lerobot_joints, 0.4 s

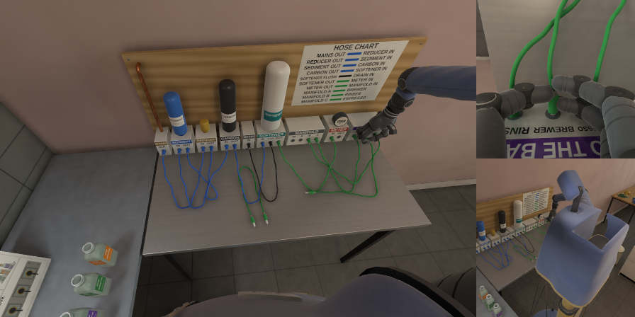R joints 89 60 -124 61 -54 19 11, 774 -778 91, 6 7 -100, 7 99 8, 0, tips 0 -14 159, 15 4 161, -15 12 160. Torso joints 930. Base. Head -9 51. Camera 131 -23 890, 62 -9 -78, -16 -99 -1
{"j1.pos": 88.6, "j2.pos": 60.0, "j3.pos": -123.8, "j4.pos": 60.8, "j5.pos": -54.1, "j6.pos": 19.0, "j7.pos": 11.0, "grip.pos": 0, "thumb_x.pos": 0.0, "thumb_y.pos": -14.4, "thumb_z.pos": 159.1, "index_x.pos": 15.2, "index_y.pos": 4.0, "index_z.pos": 160.9, "middle_x.pos": -15.2, "middle_y.pos": 11.7, "middle_z.pos": 159.8, "t1.pos": 930.4, "forward.pos": 0.0, "left.pos": 0.0, "turn_left.pos": 0.0, "pan.pos": -9.0, "tilt.pos": 51.0}

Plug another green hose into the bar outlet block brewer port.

{"j1.pos": 87.9, "j2.pos": 57.8, "j3.pos": -123.9, "j4.pos": 57.5, "j5.pos": -54.4, "j6.pos": 20.8, "j7.pos": 10.0, "grip.pos": 0, "thumb_x.pos": 0.0, "thumb_y.pos": 5.4, "thumb_z.pos": 145.5, "index_x.pos": 15.2, "index_y.pos": -11.1, "index_z.pos": 149.9, "middle_x.pos": -15.2, "middle_y.pos": -5.2, "middle_z.pos": 150.3, "t1.pos": 930.4, "forward.pos": -0.1, "left.pos": 0.0, "turn_left.pos": 0.0, "pan.pos": -8.9, "tilt.pos": 51.1}
